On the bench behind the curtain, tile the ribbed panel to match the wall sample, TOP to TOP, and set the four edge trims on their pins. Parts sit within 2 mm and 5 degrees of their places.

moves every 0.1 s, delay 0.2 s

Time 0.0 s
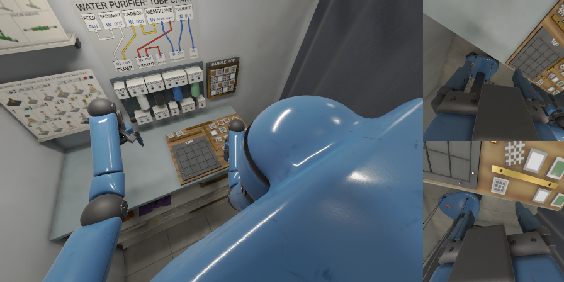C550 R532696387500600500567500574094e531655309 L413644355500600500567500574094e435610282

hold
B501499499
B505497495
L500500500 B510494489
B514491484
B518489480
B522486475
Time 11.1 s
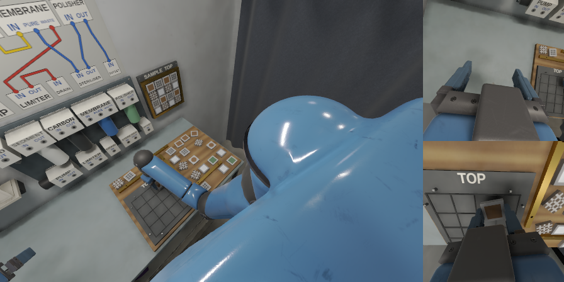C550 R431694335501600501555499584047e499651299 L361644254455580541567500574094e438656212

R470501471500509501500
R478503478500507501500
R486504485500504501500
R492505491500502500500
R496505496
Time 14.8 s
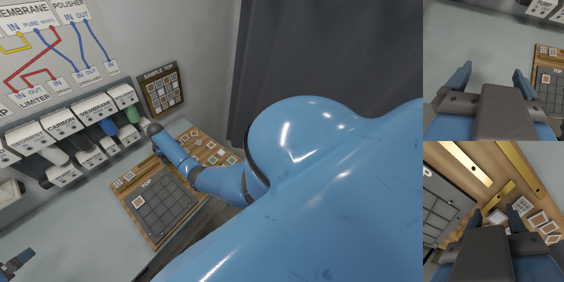C550 R439694385500600500471500596056e493639326 L361644254455580541567500574094e438656212

R516499540501484500500
R515501536501484500500
R513503531501485500500
R510505524500488500500
R506506516500491500500
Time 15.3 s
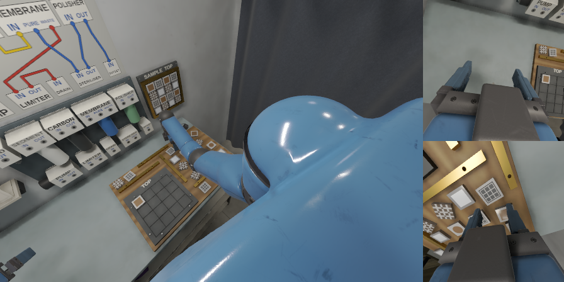C550 R448695406500600500443500582056e492629340 L361644254455580541567500574094e438656212

R503505509501495500500
R502503505501498500500
hold
hold
hold
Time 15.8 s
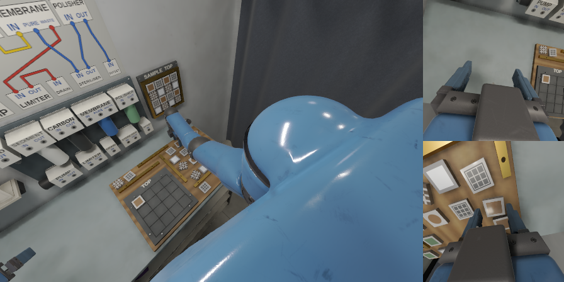C550 R450697411500600500436500577056e492624345 L361644254455580541567500574094e438656212

hold
hold
R499505501
R499510501
R499510500
R500508500
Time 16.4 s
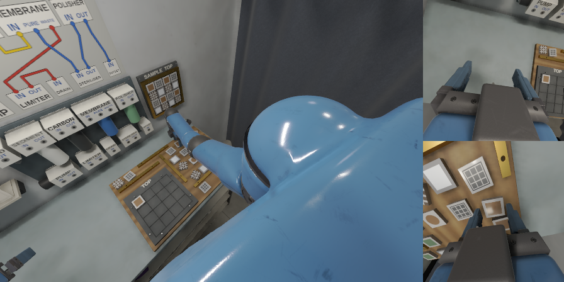C550 R449700411500600500436500577056e491622346 L361644254455580541567500574094e438656212

R500503500
hold
R500500500500500500460
R500500500500500500460
R500499500500500500460
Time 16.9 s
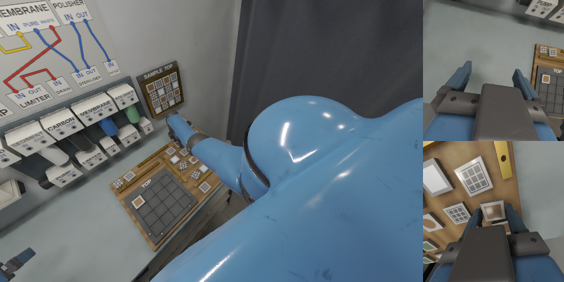C550 R449702411500600500436500577056e490621347 L361644254455580541567500574094e438656212

hold
hold
R500500500500500500460
R500498500500500500490
R500490500500500500490
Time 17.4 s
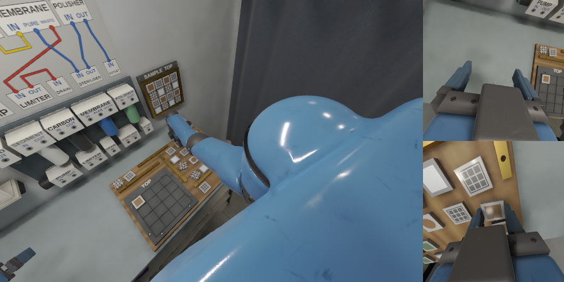C550 R449702411500600500436500577047e490621347 L361644254455580541567500574094e438656212

R500482499500500500490
R499481494
R498485486500499500500
R495492477500498500500
R492497469499498500500
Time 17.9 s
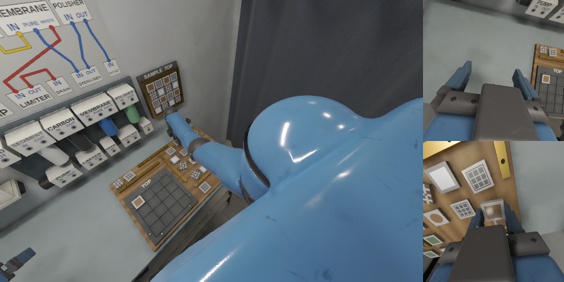C550 R448694407500600501435499576047e492627342 L361644254455580541567500574094e438656212

R490500461499498500500
R489500456500498500500
R489500454500498500500
R489500453499498500500
R489500453499498500500
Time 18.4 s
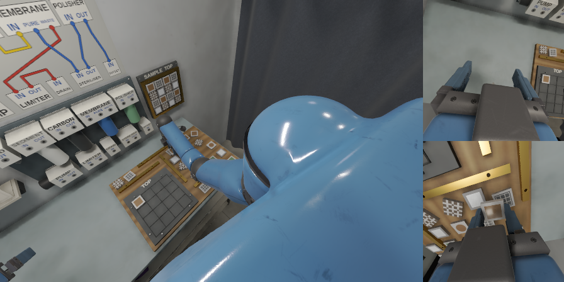C550 R443693387500600501433499574047e495640326 L361644254455580541567500574094e438656212

R488500453500498500500
R488501453500498500500
R489501453499497499500
R489500454
R489500455499498500500
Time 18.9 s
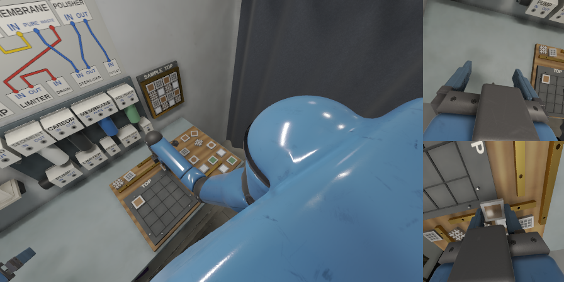C550 R437694358501600500429500571047e498648311 L361644254455580541567500574094e438656212

R490500459500498501500
R491501464500498500500
R493503473499498500500
R495505482
R497506489
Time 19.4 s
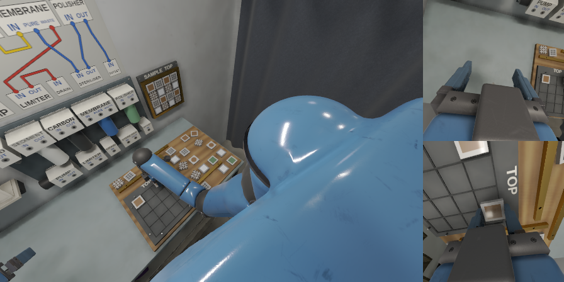C550 R432694340500600500427500568047e500651302 L361644254455580541567500574094e438656212

R499505494
R500503498
hold
hold
hold
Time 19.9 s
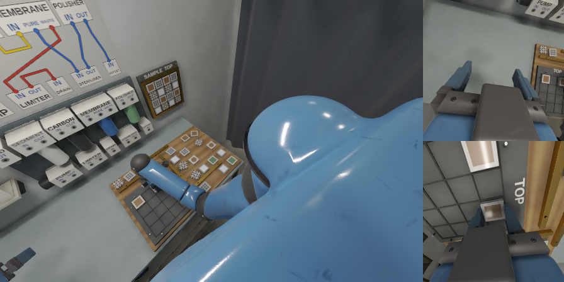C550 R431697337500600500427500568047e501652300 L361644254455580541567500574094e438656212

hold
R500502500
R499504500
R500504500500499500500
R500502500500499500510
R500501500500500500509
hold
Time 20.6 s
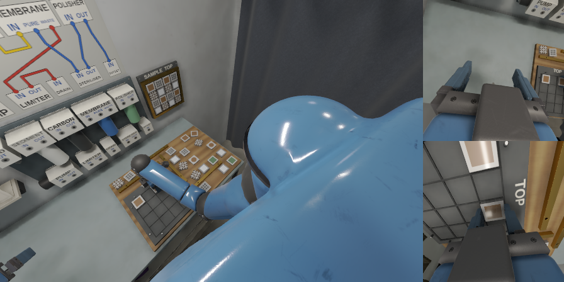C550 R431698337500600500426500568047e501652300 L361644254455580541567500574094e438656212

hold
hold
hold
R501498500
R501492500
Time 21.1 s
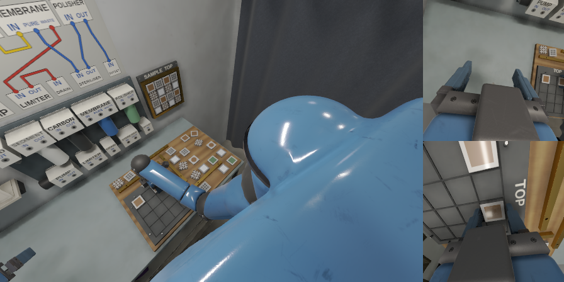C550 R431698337500600500427500568056e501652300 L361644254455580541567500574094e438656212

R500487501
R500489507
R502495514500499500500
R504498524
R505499533500499500500
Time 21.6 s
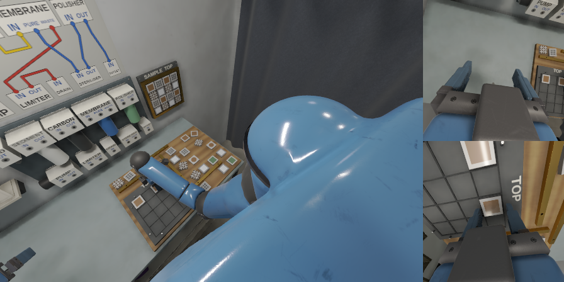C550 R432694342500600500426500567056e500651302 L361644254455580541567500574094e438656212

R506500542500498500500
R507500549
R507499552501499500500
R507499551501498500500
R507500551
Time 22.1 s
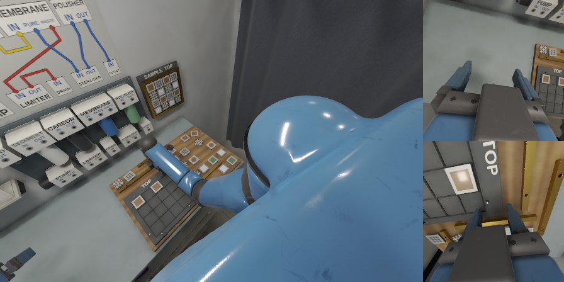C550 R435694367500600500424500565056e495646313 L361644254455580541567500574094e438656212

R507500550501499500500
R507501545501498500500
R506503539
R504505530500499500500
R502505520
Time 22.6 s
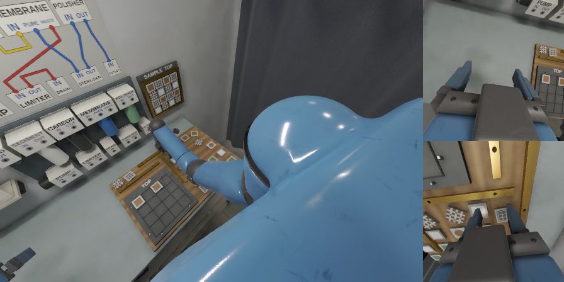C550 R438695391500600500422500563056e491636330 L361644254455580541567500574094e438656212

R501504512
R501503506
hold
hold
hold
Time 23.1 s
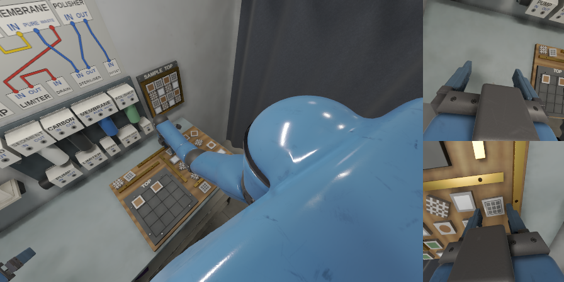C550 R439697396500600500422500563056e489631335 L361644254455580541567500574094e438656212

hold
hold
R500506500
R499511500
R499510500
R500507500
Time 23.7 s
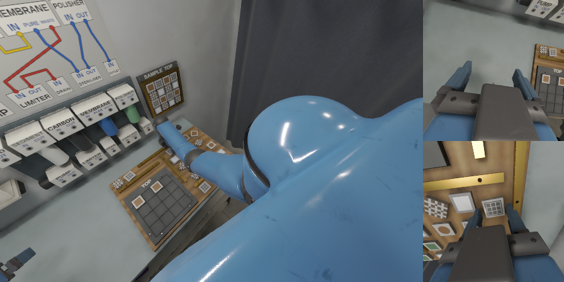C550 R439700396500600500422500563056e489630335 L361644254455580541567500574094e438656212

hold
hold
R500499500501500500460
R500500500500500500460
R500500500500500500460
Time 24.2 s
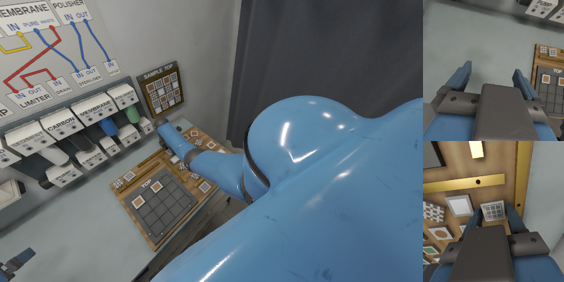C550 R439702396500600500422500563056e489630335 L361644254455580541567500574094e438656212

R500499500500500500460
R500499499500500500490
R500499500500500500490
R500498500500500500490
R500490500
R500482499
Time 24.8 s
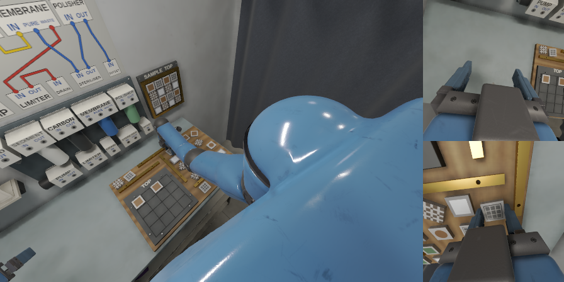C550 R439702396500600500422500563047e488630335 L361644254455580541567500574094e438656212

R500481493
R500485485
R499492474
R497497465500501500500
R497500456
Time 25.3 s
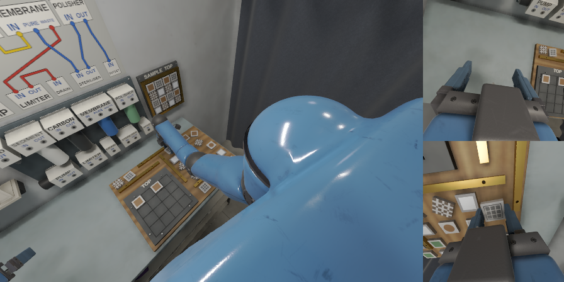C550 R438694392500600500422500563047e491636329 L361644254455580541567500574094e438656212

R497500449499501500500
R497500446499501500500
R496500447
R496500447500501500500
R496500447
